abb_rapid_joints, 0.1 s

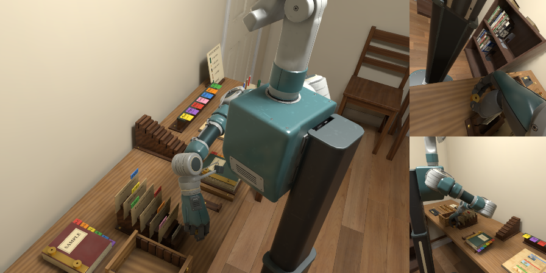R joints 57 14 -108 113 81 -60 -60, 163 103 50, 1 0 -100, -92 40 -1, 14, tips 15 30 124, 24 58 125, 6 60 125, -10 40 61, -21 39 55. Torso joints 793. Base. Camera -296 642 955, 53 -60 -60, -70 -71 9
MoveAbsJ [57.3,14.1,-108.0,112.8,81.4,-59.5,-60.4], vmax, fine, tool0;
g_MoveTo 14.1;
Set_thumb [15.0,29.6,124.1];
Set_index [23.8,57.9,125.0];
Set_middle [6.3,59.6,124.9];
Set_ring [-9.6,40.0,60.9];
Set_little [-20.6,39.0,55.2];
Set_torso [793.4];
Set_base [0.0,0.0,0.0];

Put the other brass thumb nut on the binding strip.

MoveAbsJ [61.4,12.6,-109.0,115.9,82.7,-64.7,-67.1], vmax, fine, tool0;
g_MoveTo 0.0;
Set_thumb [16.0,39.0,121.3];
Set_index [22.9,54.3,123.9];
Set_middle [6.1,55.5,123.2];
Set_ring [-9.7,40.1,58.9];
Set_little [-20.6,39.5,53.3];
Set_base [-0.1,0.0,0.0];
